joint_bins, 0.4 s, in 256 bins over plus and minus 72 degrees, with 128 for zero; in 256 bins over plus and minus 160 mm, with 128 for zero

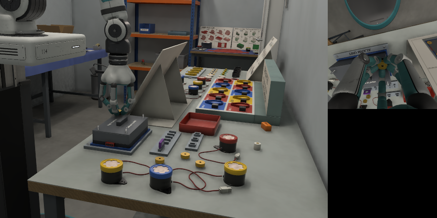R joints -6 24 143 -2 13 -16, 369 34 872, 0 -1 -100, 92 40 0, 20, tips 0 -18 146, 17 -5 145, 11 15 146, -11 14 146, -17 -6 146. Torso joints 734. Base. Camera 761 -900 1168, -24 93 -28, 97 26 4

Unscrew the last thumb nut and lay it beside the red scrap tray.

128 128 128 130 128 47 8 128 128 128 128 128 128 128 128 128 128 128 128 128 128 128 128 128 128 128
